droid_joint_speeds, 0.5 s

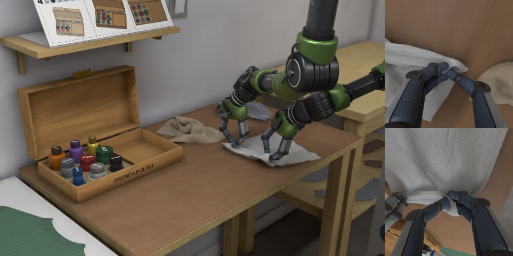R joints -65 -10 80 -63 -50 -73, 326 85 849, 27 24 -93, -96 5 -26, 0, tips 0 -5 141, 12 6 145, -12 6 144. L joints -24 -1 77 -34 -49 -123, 472 100 847, 0 0 -100, 96 29 0, 0, tips 0 3 141, 12 -9 145, -12 -7 144. Torso joints 826. Base. Camera -589 1169 1527, 71 -59 -39, -64 -77 1

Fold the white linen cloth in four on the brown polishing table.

[0.18, -0.07, 0.03, 0.04, 0.40, -0.01, 0.82, 0.000, -0.048, 0.017, 0.000, 0.042, 0.012, 0.000, 0.042, 0.011, 0.03, -0.01, -0.02, 0.07, 0.12, -0.18, 0.82, 0.000, 0.051, 0.016, 0.000, -0.043, 0.012, 0.000, -0.041, 0.013, 0.000, 0.000, 0.000, 0.000]
